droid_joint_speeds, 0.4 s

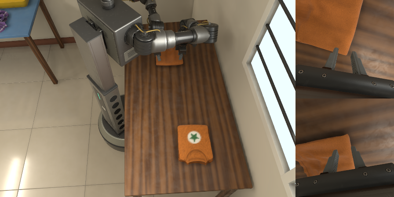R joints 81 25 -114 103 -63 -11 23, 450 -177 88, -4 4 -100, -61 -80 -1, 34. L joints 78 -16 -117 102 -67 -26 -10, 329 -81 87, 14 -10 -98, -60 -80 0, 34. Torso joints 836. Base. Camera -463 -977 1427, 32 43 -85, 76 -65 -4

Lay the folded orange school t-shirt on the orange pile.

[-0.08, 0.02, -0.08, -0.05, 0.16, -0.07, -0.10, 0.69, -0.11, -0.07, -0.09, -0.16, 0.04, -0.04, -0.07, 0.69, -0.003, 0.000, 0.000, 0.000]
